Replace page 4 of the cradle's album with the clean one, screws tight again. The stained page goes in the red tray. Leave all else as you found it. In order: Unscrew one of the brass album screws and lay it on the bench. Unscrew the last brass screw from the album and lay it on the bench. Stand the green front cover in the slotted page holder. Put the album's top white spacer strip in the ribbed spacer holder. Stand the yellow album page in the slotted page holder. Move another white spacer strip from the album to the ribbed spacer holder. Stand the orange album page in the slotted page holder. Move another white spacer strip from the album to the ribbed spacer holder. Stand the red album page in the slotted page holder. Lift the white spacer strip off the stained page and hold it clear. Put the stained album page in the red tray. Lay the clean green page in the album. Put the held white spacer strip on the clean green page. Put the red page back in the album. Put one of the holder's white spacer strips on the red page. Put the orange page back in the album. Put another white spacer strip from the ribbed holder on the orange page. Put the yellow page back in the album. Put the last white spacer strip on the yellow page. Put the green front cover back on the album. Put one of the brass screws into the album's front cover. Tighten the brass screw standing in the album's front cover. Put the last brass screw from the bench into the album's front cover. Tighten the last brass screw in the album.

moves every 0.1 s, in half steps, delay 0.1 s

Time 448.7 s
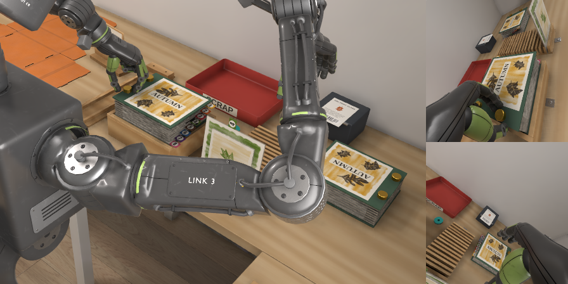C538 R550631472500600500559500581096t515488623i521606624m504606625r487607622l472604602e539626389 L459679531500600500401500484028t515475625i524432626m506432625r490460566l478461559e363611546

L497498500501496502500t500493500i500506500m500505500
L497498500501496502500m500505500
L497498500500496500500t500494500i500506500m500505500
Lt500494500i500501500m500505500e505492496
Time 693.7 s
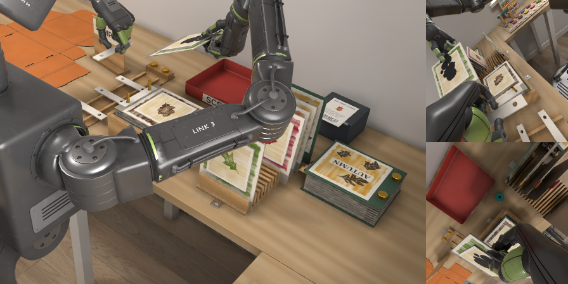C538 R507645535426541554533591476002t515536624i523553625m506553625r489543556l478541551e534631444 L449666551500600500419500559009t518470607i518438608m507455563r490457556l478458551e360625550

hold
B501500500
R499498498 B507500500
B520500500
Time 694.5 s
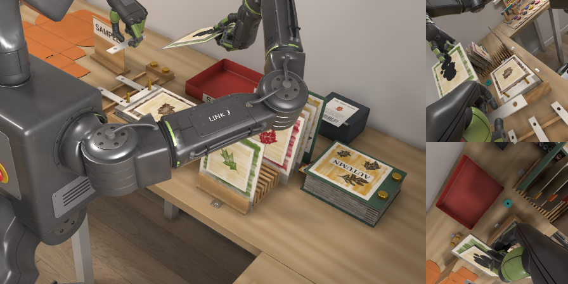C538 R519645552426540554533592476002t515536624i523553625m506553625r489543556l478541551e544631459 L461667568500600500419500559009t518470607i518438608m507455563r490457556l478458551e370625564

B538500500
B528500500
B514500500
R495494491500500500500
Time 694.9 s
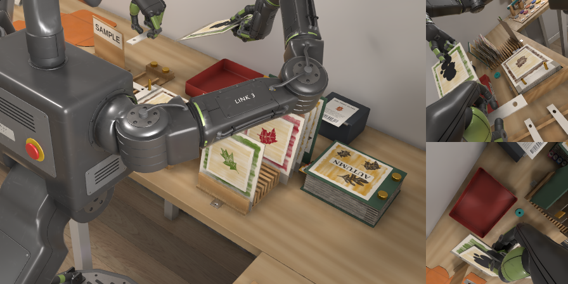C538 R525645560426540554533592476002t515536624i523553625m506553625r489543556l478541551e552631468 L467667576500600500419500559009t518470607i518438608m507455563r490457556l478458551e377625574

hold
hold
hold
hold
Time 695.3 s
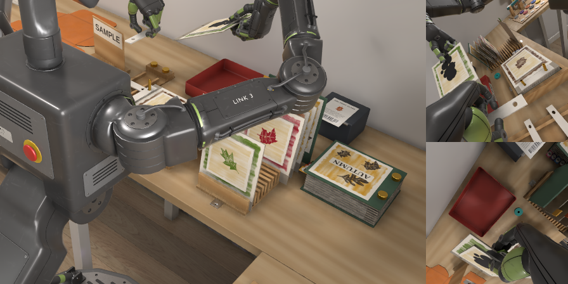C538 R524645559426540554533591476002t515536624i523553625m506553625r489543556l478541551e551631468 L466666575500600500419500559009t518470607i518438608m507455563r490457556l478458551e377625573

hold
hold
hold
R505504503499500498500
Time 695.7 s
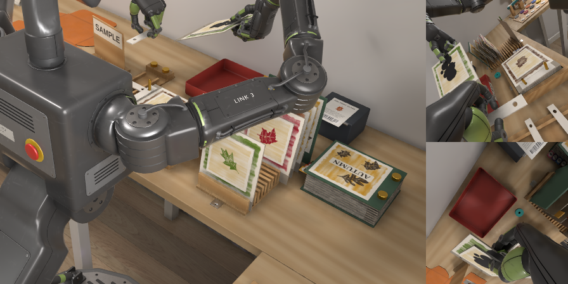C538 R524645559426540554533591476002t515536624i523553625m506553625r489543556l478541551e551631469 L467666575500600500419500559009t518470607i518438608m507455563r490457556l478458551e377625574

R514512517496500495500
R524526529494500492500
R532538538494500490500
R537550544494498490500
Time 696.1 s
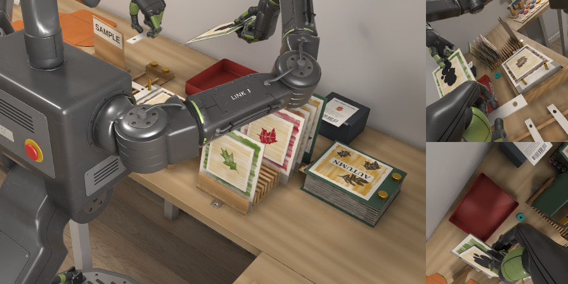C538 R529651565428546552537589473002t515536624i523553625m506553625r489543556l478541551e548631475 L467666575500600500419500559009t518470607i518438608m507455563r490457556l478458551e377625574

R538560546493498488500
R532570538494500490500
R524574529496502493500
R517578514499502496500t502516495i499493498m500493497 L500498497
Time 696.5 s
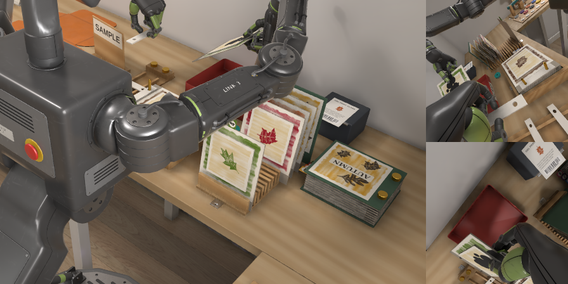C538 R536666574431553549543585469002t515536624i523553625m506553625r489543556l478541551e541634485 L467666576500600500419500559009t518470607i518438608m507455563r490457556l478458551e377625574

R509578505500500497500
R504576499500500497500
R503566497e505530496
R502556496e504520499
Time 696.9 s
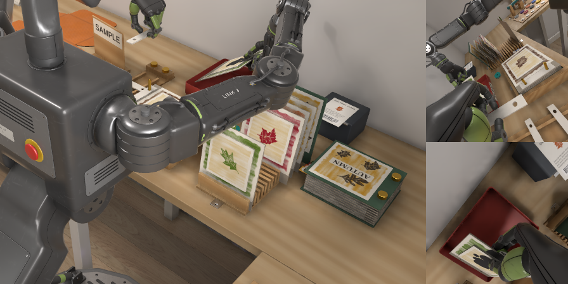C538 R538682575432554548545584469002t515536624i524553626m506553625r489543556l478541551e542643485 L467666575500600500419500559009t518470607i518438608m507455563r490457556l478458551e377625574

R500544497e500522500
R499536496e500522503
R499526496
R500516497
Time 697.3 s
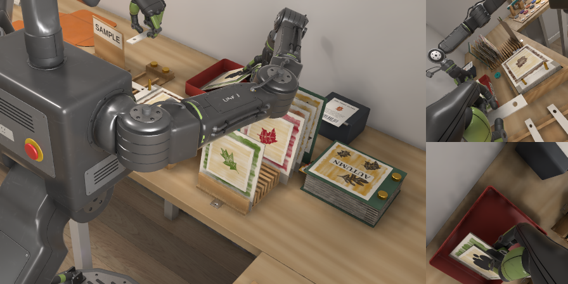C538 R538691575432554549545584469002t515536624i524553626m506553625r489543556l478541551e542647484 L467666575500600500419500559009t518470607i518438608m507455563r490457556l478458551e377625574

R499508498
R499502498
hold
Lt501494497
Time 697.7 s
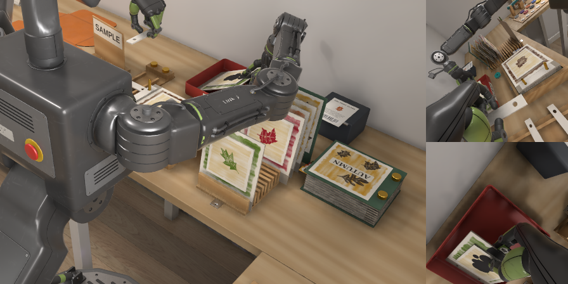C538 R538692575432554549545584469002t515537624i524553626m506553625r489543556l478541551e542647484 L467666575500600500419500559009t518470607i518438608m507455563r490457556l478458551e377625574

hold
Rt501511496i498494497m500494496
Rt500504499i499498499m500498499
Rt500499500i500501500m500501500
